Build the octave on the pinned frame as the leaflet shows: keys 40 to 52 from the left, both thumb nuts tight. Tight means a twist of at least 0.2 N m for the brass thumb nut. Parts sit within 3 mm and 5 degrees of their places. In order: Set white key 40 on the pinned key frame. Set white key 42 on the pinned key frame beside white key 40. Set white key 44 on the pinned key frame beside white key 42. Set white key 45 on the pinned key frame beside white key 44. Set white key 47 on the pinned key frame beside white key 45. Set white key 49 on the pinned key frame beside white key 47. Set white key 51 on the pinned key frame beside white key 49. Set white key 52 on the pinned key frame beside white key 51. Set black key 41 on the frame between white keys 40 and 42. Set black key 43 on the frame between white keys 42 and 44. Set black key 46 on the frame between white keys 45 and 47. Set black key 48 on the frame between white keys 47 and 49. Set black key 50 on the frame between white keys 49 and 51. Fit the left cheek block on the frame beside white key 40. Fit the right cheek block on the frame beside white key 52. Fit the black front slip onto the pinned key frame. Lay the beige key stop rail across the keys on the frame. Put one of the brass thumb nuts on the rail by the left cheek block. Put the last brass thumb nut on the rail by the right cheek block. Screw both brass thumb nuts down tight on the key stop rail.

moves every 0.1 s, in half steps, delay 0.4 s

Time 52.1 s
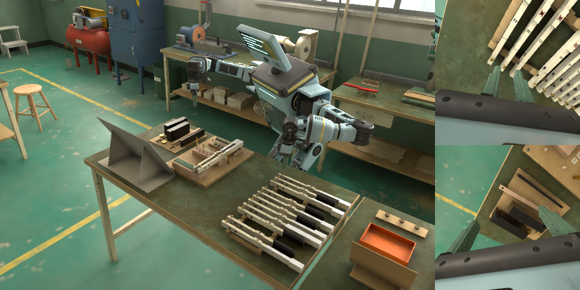C530 R469706733500600500511500401110e492667805 L587730597500600500466500406026e663676585

L522520489498510500500
hold
hold
L500500500
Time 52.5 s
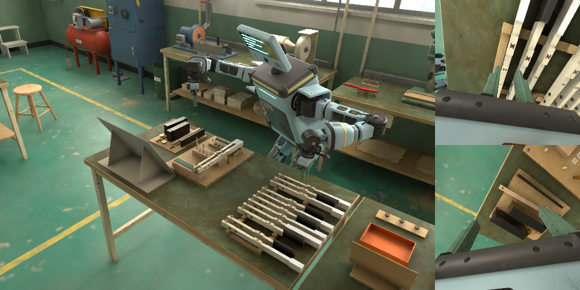C530 R469706733500600500511500401110e492668805 L610741588500600501439501421026e684676601

hold
L500504500
L500512500
L498522500
L498532500
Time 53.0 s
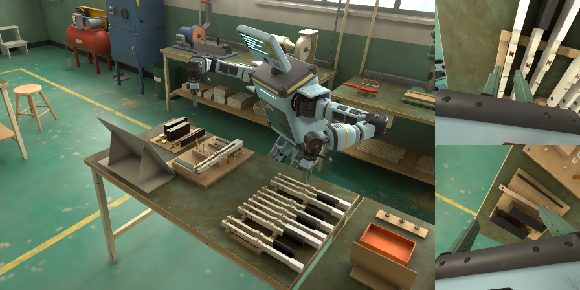C530 R469706733500600500511500401110e492668805 L613744586500600500436501423026e686675603

L498534500
L500528500
L500518500
hold
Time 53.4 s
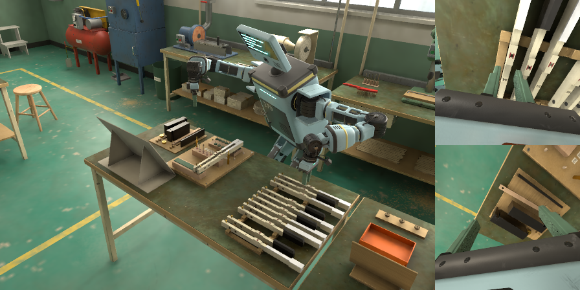C530 R469706733500600500511500401110e492668805 L612746586500600500436501423026e685675602

L500500500502500500474
hold
hold
hold
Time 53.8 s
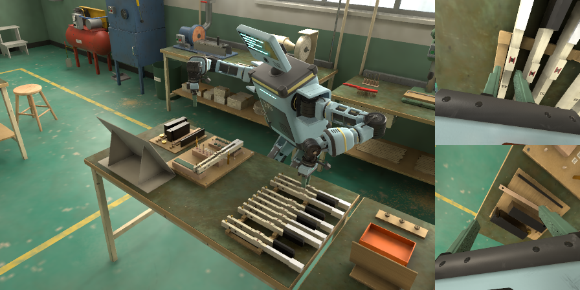C530 R469706733500600500511500401110e492668805 L612752586500600500436501423026e684675601

hold
hold
L500492500
L500478500
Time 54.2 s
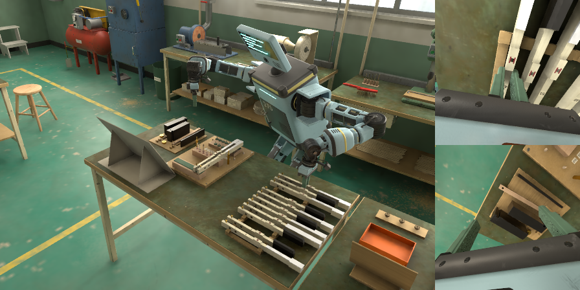C530 R469706733500600500511500401110e492668805 L612752586500600501436501423012e684675601

L491454503500498500500e507508505
L476426510500492500500
L450408522500482500500
L419404536500470500500
L396420546500462500500
L383446550500458500500
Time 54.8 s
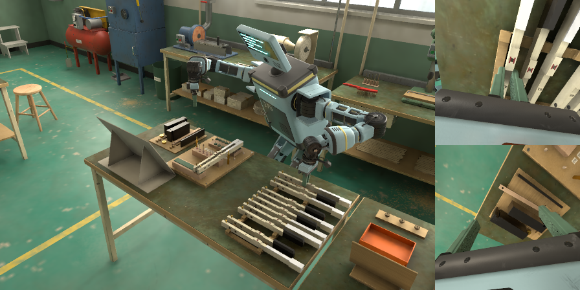C530 R469706733500600500511500401110e492668805 L612747587500600501436501423012e685675602

L378472554502456500500
L378490554502454500500
L378500554500454500500e355498455
L378500554500454502500
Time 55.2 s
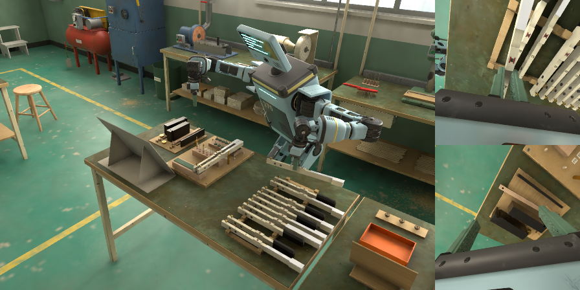C530 R469706733500600500511500401110e492668805 L596728593500600500453500412012e673676591

L378498554500454502500
L380500554500454502500
L380500554500454502500
L380500554502454500500e371494524
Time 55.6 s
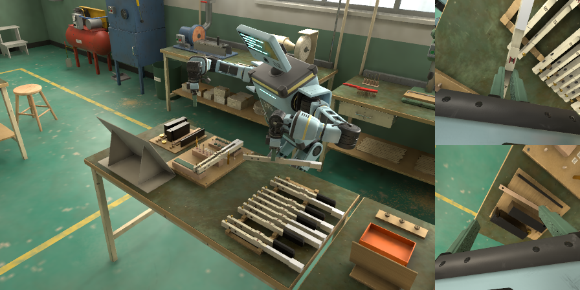C530 R469706733500600500511500401110e492667805 L570725604501600501485501401012e641677578

L380500554502456500500
L380500552500456502500
L380500552500454502500
L380500552500454500500
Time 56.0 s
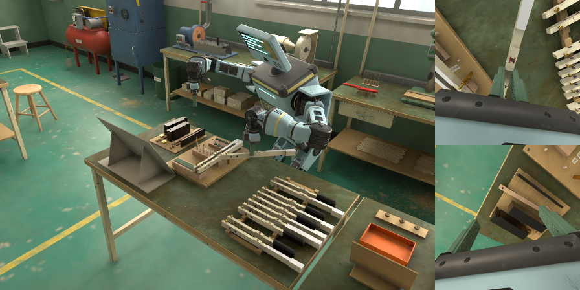C530 R469706733500600500511500401110e492667805 L547725614501600500515500401012e610677578

L385508549500456500500e402496570
L396522544500462502500
L422528532498470502500
L455530517500482502500
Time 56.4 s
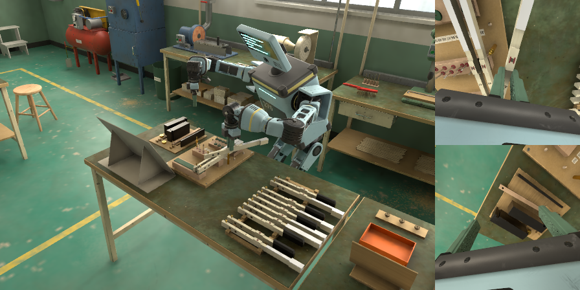C530 R469706733500600500511500401110e492667805 L518725626501600500551500414012e584676587

L479520505500492502500
L494510499
hold
hold
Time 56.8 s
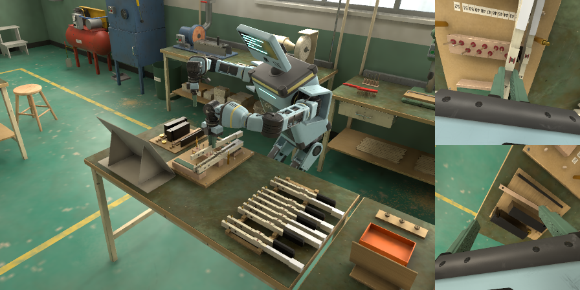C530 R469706733500600500511500401110e492667805 L497729636501600499573499431012e565676602

L500504500500496500500
L500510500502494500500
L500514500
L500514500
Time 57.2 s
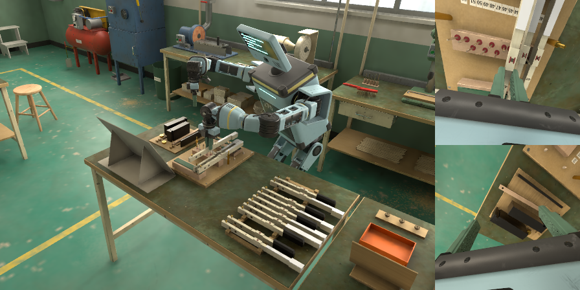C530 R469706733500600500511500401110e492667805 L494731637500600499575499434012e563678604

L500520500
L500526500
L500528500
L500524500
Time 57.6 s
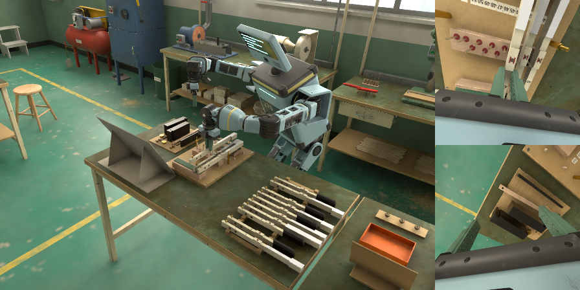C530 R469706733500600500511500401110e492667805 L494734637500600500577500436012e563679604

L500520500
L500516500
L500510500
hold
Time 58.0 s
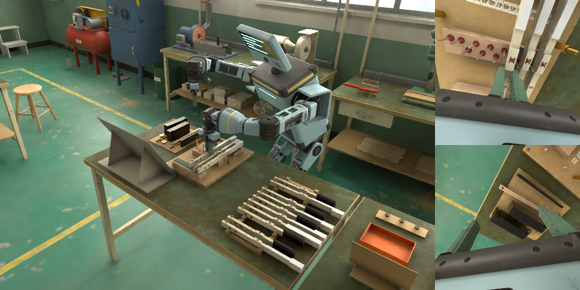C530 R469706733500600500511500401110e492667805 L494739637500600500577500436012e563682604

hold
L500502500500500500510
L500502500500500500504
hold
